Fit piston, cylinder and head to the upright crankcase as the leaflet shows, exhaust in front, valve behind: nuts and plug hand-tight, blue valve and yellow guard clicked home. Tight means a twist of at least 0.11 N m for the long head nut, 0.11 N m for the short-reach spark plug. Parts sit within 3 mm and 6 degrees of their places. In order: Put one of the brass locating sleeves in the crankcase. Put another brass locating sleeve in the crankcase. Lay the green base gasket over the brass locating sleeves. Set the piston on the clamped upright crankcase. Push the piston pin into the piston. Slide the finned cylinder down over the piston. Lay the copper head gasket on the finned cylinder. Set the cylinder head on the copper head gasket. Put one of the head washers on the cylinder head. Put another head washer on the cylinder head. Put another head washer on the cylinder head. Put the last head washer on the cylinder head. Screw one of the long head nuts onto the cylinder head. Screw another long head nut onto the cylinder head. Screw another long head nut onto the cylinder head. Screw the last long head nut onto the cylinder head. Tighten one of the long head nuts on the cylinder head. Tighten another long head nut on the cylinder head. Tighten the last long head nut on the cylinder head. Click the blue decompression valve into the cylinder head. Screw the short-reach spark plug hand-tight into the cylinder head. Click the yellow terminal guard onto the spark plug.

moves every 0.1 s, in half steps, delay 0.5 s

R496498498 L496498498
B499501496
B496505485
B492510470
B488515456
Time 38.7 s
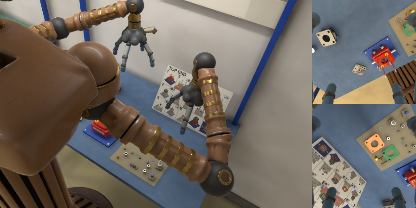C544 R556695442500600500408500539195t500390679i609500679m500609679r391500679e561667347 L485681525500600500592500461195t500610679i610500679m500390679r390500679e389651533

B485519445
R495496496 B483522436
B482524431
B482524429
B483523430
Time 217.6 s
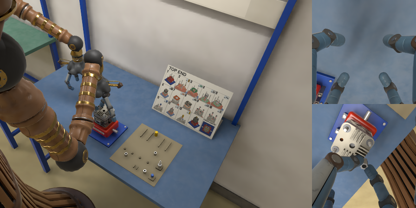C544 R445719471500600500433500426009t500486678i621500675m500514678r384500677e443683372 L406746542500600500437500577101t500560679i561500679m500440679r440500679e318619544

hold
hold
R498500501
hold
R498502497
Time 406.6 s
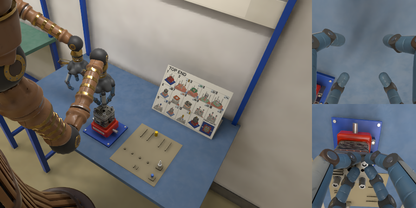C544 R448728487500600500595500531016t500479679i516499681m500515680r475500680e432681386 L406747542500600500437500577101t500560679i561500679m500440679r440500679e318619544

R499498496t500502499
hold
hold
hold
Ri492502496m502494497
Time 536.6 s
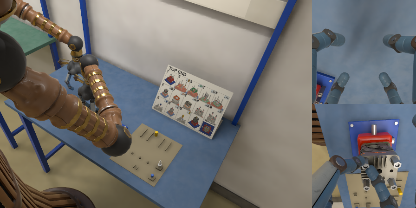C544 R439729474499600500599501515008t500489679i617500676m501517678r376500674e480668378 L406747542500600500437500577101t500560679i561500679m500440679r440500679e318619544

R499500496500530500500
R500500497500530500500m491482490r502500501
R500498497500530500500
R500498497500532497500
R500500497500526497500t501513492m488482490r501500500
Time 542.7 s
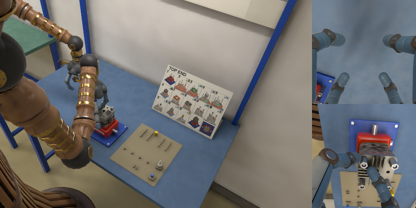C544 R440729475500600500596500529023t500478679i646500658m500521678r355500658e446682373 L406747542500600500437500577101t500560679i561500679m500440679r440500679e318619544

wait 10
Rt500502500m500498500
Rt500502499m500498499
Rt500505497i497500502m500492496r502500502
Rt500509495i493500506m500486493r506500505
Rt500510495i492500506m500485492r510500508
Rt500495503i503500497m500505503r498500498
Rt500497502i503500498m500499500r497500497
Rt500503498i497500503m500493496r502500501
Rt500509495i492500506m500486492r508500506
R500500497i491500507r508500506
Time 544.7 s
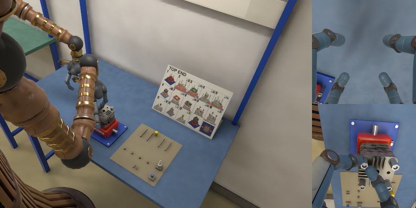C544 R440729475500600500596500529010t500485675i642500661m500515676r358500661e446682373 L406747542500600500437500577101t500560679i561500679m500440679r440500679e318619544

R499500496i493500505r508500506
R499500496m500489494r508500505
Ri499500500r508500505
Rr508500505
Rr508500505
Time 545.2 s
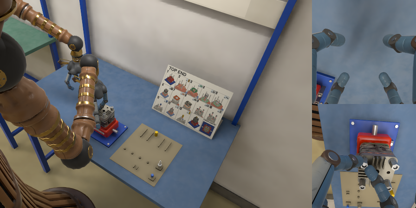C544 R440729475500600500596500529010t500485675i638500664m500515676r362500664e446682373 L406747542500600500437500577101t500560679i561500679m500440679r440500679e318619544

Ri504500497r509500505
hold
Rt500508496i506500496m500485491r503500501
Rt500516491i507500495m500475483r501500500
R499500496500502500500t500518489i507500496m500472480r501500500
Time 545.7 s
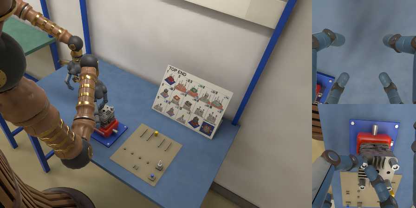C544 R440729475500600500596500529009t500485675i624500674m500514676r375500672e446682373 L406747542500600500437500577101t500560679i561500679m500440679r440500679e318619544

R499500496500514500500t500518488m500471479r502500501
R499500496502526499500i505500497
R499500496502530499500m499471479
R500500497500530500500
R500500497500530500500
R500500497500528500500
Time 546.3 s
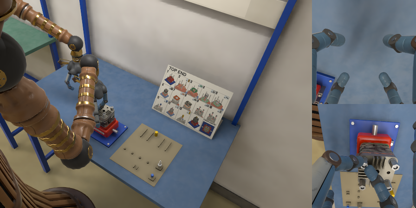C544 R440729475500600500596500529008t500486675i624500674m500514675r382500676e446682373 L406747542500600500437500577101t500560679i561500679m500440679r440500679e318619544

R500498497500524500500m494472479r501500500
R500498500502518499500
R500500500502512499500
R502500499500508500500m492471479
hold
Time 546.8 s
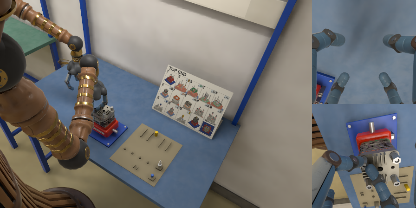C544 R440729474500600500600500502007t500487675i629500671m504513675r384500677e443683372 L406746542500600500437500577101t500560679i561500679m500440679r440500679e318619544

Rt501518488m490472479
hold
hold
Rt501518488m489471479
Rt501518488
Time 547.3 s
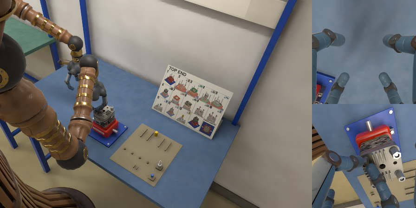C544 R440729474500600500599500487007t500487675i629500671m505513675r385500677e442683373 L406746542500600500437500577101t500560679i561500679m500440679r440500679e318619544

Rt502518488
Rt502518488
Rt502518488m488471479
Rt502518488
Rt502518488
Rt502518488m487471479
Rt502518488
Rt503518488
Rt503518488m487471479
Rt502518488m486471479
Rt503518488
Rt503518488
Rt503518488m486471479
Rt503518488m485471479
Rt503518488
Rt503518488
Rt503518488
Rt504518488
Rt502513492m489478486
Rt501504498m497493497
Rt500499500m500501500
hold
Rt500501499m499500499
hold
R500498497
R500492497m499498500
R502470496t500503499
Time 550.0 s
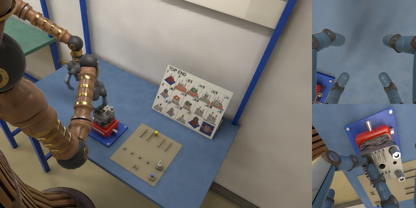C544 R440729474500600500599500487010t500485676i629500671m505514676r385500677e442683373 L406746542500600500437500577101t500560679i561500679m500440679r440500679e319619544

R507452490502498499500t500500499m499500500
R532460469503490500500t500498500i503500498m499503500r494500497e505502486
R556482447500482500500t500494502i508500494m498506502r482500491
R572504433498478501500t500494503i507500495m498507502r480500489
R574518429498476501500t500495502m498505502r481500488
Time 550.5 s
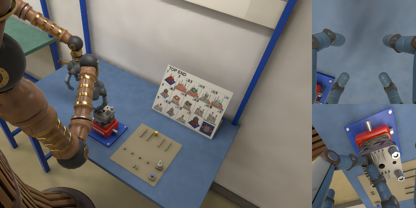C544 R440728474500600500599500486011t500484676i629500671m504515676r385500677e443683373 L406747542500600500437500577101t500560679i561500679m500440679r440500679e318619544

R576524428499476498500t500496502i511500491m498504502r486500490
R575524430498476497500r490500492
R575524430498476497500i508500493r494500495
R577524429499476498500r497500497
R577526429499476498500i504500496r498500498
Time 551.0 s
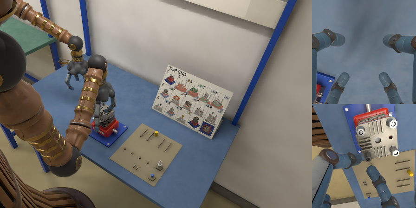C544 R453723463499600501600501500021t500480677i634500667m502520677r368500668e438685366 L406746542500600500437500577101t500560679i561500679m500440679r440500679e318619544

R577524429498476497500i505500496
R577524429498476497500
R577524429499476498500
R577524429499476498500i501500499
R578522431499476498500
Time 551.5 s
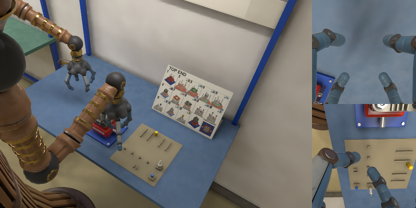C544 R474729445499600501597501523026t500477679i642500661m500523679r355500659e420686360 L406747542500600500437500577101t500560679i561500679m500440679r440500679e318619544

R577522432499476498500
R575522430499476498500
R575524430499478498500
R571530434499480498500
R556542447500482497500
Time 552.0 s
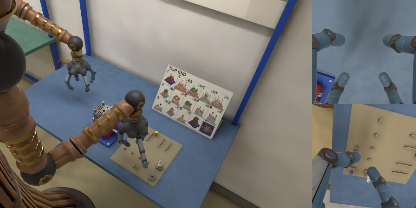C544 R495736426499600501589500546026t500477679i646500657m500523679r354500658e418686358 L406747542500600500437500577101t500560679i561500679m500440679r440500679e318619544

R537552466500488497500
R519558481499494498500
R507558490
R502552496
R500542497
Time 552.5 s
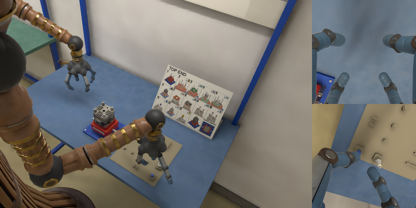C544 R515743409500600500577500564026t500477679i646500657m500523679r354500658e425687357 L406747542500600500437500577101t500560679i561500679m500440679r440500679e318619544

R498522497
R498506497
hold
hold
R500514500
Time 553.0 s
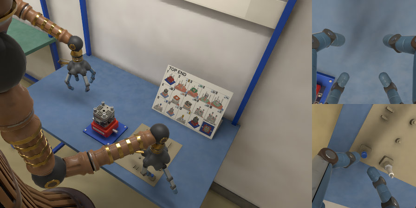C544 R519759405500600500574500567026t500477679i646500657m500523679r354500658e427687357 L406747542500600500437500577101t500560679i561500679m500440679r440500679e318619544

R500530500
R500532497
R500526497
R500514497
hold
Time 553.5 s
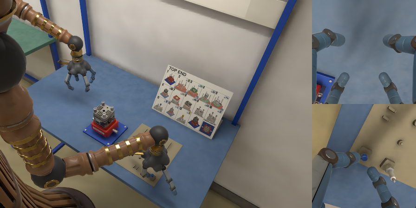C544 R519761405500600500574500567026t500477679i646500657m500523679r354500658e426687357 L406747542500600500437500577101t500560679i561500679m500440679r440500679e318619544

hold
R499500498t500503500m500497500
Rt500505500m500495500
Rt500505500m500495500
Rt500505500m500494500
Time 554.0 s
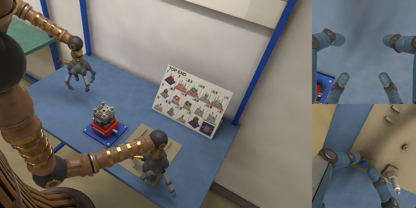C544 R519768405500600500574500567026t500477679i646500657m500523679r354500658e427687357 L406747542500600500437500577101t500560679i561500679m500440679r440500679e318619544

Rt500505500m500494500
Rt500505500m500494500
Rt500502499i499500501m500496498
Rt500504497i496500504m500492495r504500504
Rt500506496i493500506m500491494r508500506
Ri492500506
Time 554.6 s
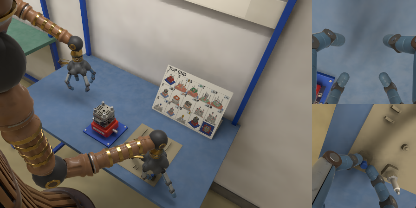C544 R519768406500600500574500567014t500483679i646500657m500517679r354500658e427687357 L406747542500600500437500577101t500560679i561500679m500440679r440500679e318619544

Rt500507497i492500506m500492496r508500506
Ri492500506r508500506
Rt500507496i492500505r508500505
R500496497i492500505r508500505
R500478497i492500505r508500505
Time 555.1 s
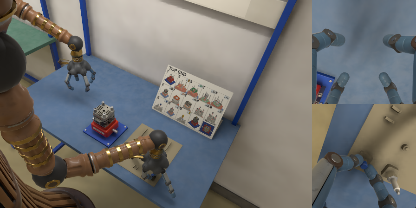C544 R519768405500600500574500567009t500485679i641500662m500514678r360500662e427687357 L406747542500600500437500577101t500560679i561500679m500440679r440500679e318619544

R500454497t500506497i492500505m500491495r508500505
R498428497i491500505r509500505
R496408498r508500504
R492400506i495500502r507500503
R483402517501498502500i496500502
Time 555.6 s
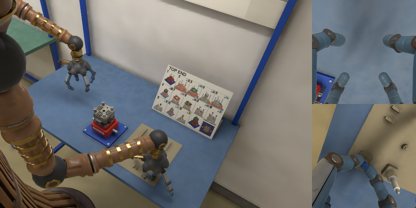C544 R519767405500600500574500567009t500486678i629500670m500514679r371500670e427687357 L406747542500600500437500577101t500560679i561500679m500440679r440500679e318619544

R465420537500494503500
R449442559500492503500
R439462572498492501500
R432476577500492500500
R430482578501492502500
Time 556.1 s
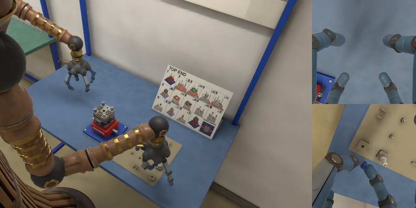C544 R518744407501600501574499567009t500485679i618500676m500514679r383500676e426687357 L406747542500600500437500577101t500560679i561500679m500440679r440500679e318619544

R430482578501492502500
R433480578501492502500
R432482579501492502500
R432482577501490502500
R432482577501490502500e546494519
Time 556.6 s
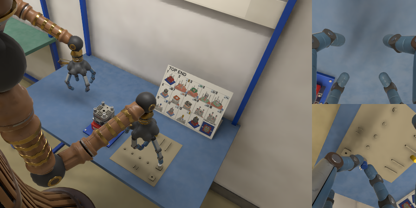C544 R503732425501600500569499572009t500485679i616500677m500514679r384500677e426687358 L406747542500600500437500577101t500560679i561500679m500440679r440500679e318619544

R432480579501492502500e555492522
R434482575501492502500e560488528
R430482578502490503500e561486537
R432480577504492502500e560482545
R433480578504492502500
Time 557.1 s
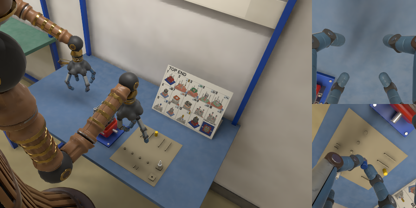C544 R484727447501600500563500578009t500485679i616500677m500514679r384500677e431686361 L406747542500600500437500577101t500560679i561500679m500440679r440500679e318619544

R434482575502490503500t500507496i499500500m501492496
R443494564502492503500
R456506549503494500500
R477524526
R494534505
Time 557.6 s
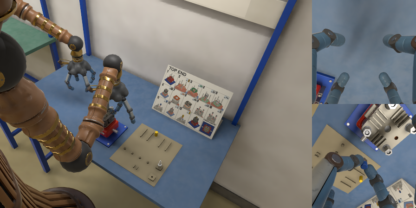C544 R465722470501600500557500582009t500485679i616500677m500514679r384500677e446683370 L406747542500600500437500577101t500560679i561500679m500440679r440500679e318619544

R500524497
R502506496
R500500497501500502500
hold
R500498497
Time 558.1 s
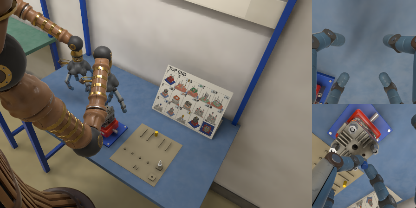C544 R454724484501600499553500585009t500486678i615500677m500514679r384500677e454678382 L406747542500600500437500577101t500560679i561500679m500440679r440500679e318619544

hold
hold
hold
R501500494
hold
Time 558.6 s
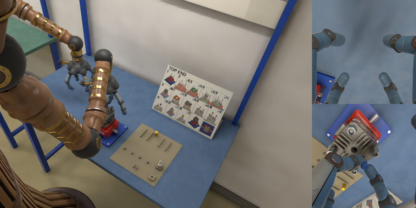C544 R454727484500600500553500585009t500486678i615500677m500514679r384500677e453678381 L406747542500600500437500577101t500560679i561500679m500440679r440500679e318619544

R500502497
R500506497
R499506496
R499506496
R499506496
R499508496
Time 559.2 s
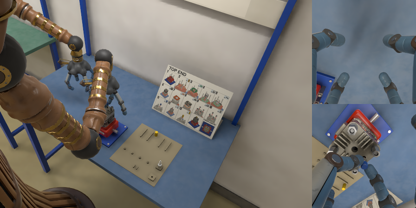C544 R454727483500600500553500585009t500486678i615500677m500514679r384500677e453679381 L406747542500600500437500577101t500560679i561500679m500440679r440500679e318619544

R498508497
R498506497
hold
hold
R500498497
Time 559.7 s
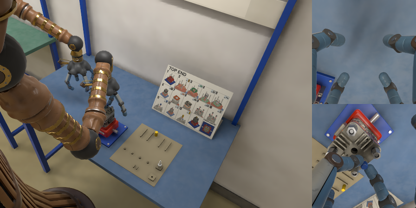C544 R454729483500600500553500585009t500486678i615500677m500514679r384500677e452679380 L406747542500600500437500577101t500560679i561500679m500440679r440500679e318619544

hold
hold
hold
Rt500505497m500493496
Rt500502499m500497499
Rt500499500m500501500
